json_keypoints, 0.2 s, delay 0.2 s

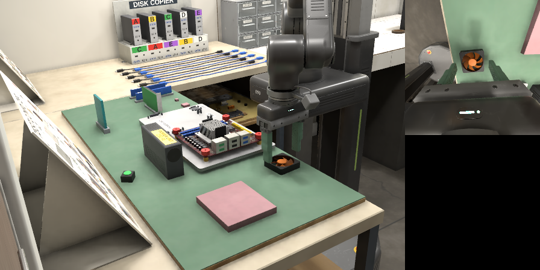R 406 334 52, 0 0 -100, 100 5 0, 76. Base. Camera 966 997 483, -43 -80 -41, -87 50 -6
{"arm": {"points": [406.1, 334.2, 171.9, 357.7, 331.6, 52.0, 453.7, 336.8, 51.8]}, "base": [0.0, 0.0, 0.000]}

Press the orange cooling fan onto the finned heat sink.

{"arm": {"points": [406.5, 335.3, 155.8, 358.1, 332.2, 35.9, 454.0, 338.2, 35.6]}, "base": [0.0, 0.1, 0.000]}
